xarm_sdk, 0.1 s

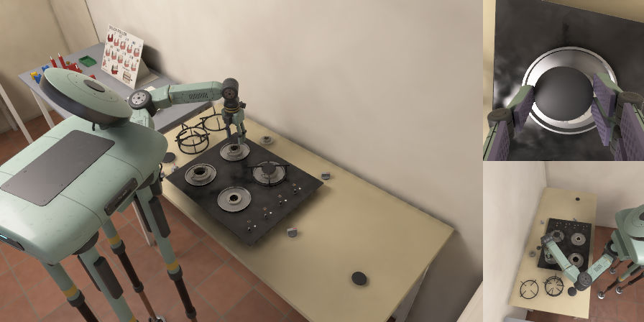R 691 -117 936, 1 1 -100, -14 -99 -1, 58. Base. Camera -442 -815 1972, 64 38 -66, 45 -89 -8
arm.set_servo_cartesian([690.5, -116.6, 936.1, -179.2, -0.5, -8.3])
arm.set_gripper_position(412)
base.move(0.0, 0.0, 0.0)

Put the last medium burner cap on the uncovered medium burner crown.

arm.set_servo_cartesian([668.5, -121.3, 929.1, -179.8, -0.1, -13.3])
arm.set_gripper_position(340)
